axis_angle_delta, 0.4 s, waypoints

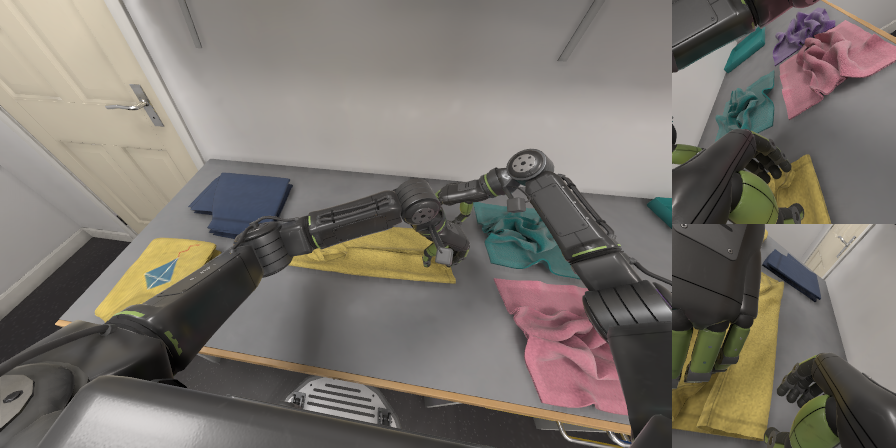R 566 -225 875, 0 1 -100, 25 97 1, 37, tips 15 21 124, 21 73 125, 4 73 125, -13 73 122, -28 75 109. L 424 -192 876, 0 0 -100, -25 97 0, 37, tips 15 -21 124, 21 -73 125, 4 -73 125, -13 -74 121, -28 -75 109. Base. Head 9 49. Camera 101 9 1346, 65 10 -75, 15 -99 0

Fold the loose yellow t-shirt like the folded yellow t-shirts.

right position: 0.1 0.3 -3.4; rotation: -0.02 -0.09 1.00 4.2; gripper: 3.7; thumb: 0.0 0.0 0.0; index: 0.0 0.0 0.0; middle: 0.0 0.0 0.0; ring: 0.0 0.0 0.0; little: 0.0 0.0 0.0
left position: 0.5 -3.5 -3.3; rotation: -0.11 0.00 -0.99 4.0; gripper: 3.7; thumb: 0.0 0.0 0.0; index: 0.0 0.0 0.0; middle: 0.0 0.0 0.0; little: 0.0 0.0 0.0
base: 0.0 0.0 0.0
head: 0.1 -0.1
